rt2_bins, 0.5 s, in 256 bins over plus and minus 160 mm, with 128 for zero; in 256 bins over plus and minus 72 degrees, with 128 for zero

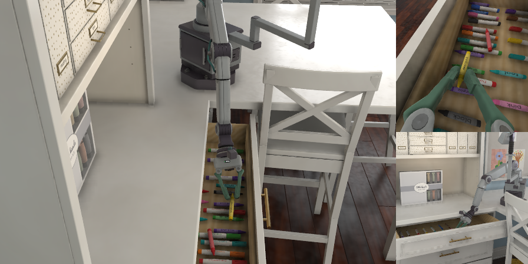R 346 494 784, 41 63 -65, 72 -66 -19, 12. Camera 1108 1200 1727, -54 -62 -56, -75 66 0

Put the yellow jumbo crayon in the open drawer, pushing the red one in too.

0 128 127 124 128 128 128 169
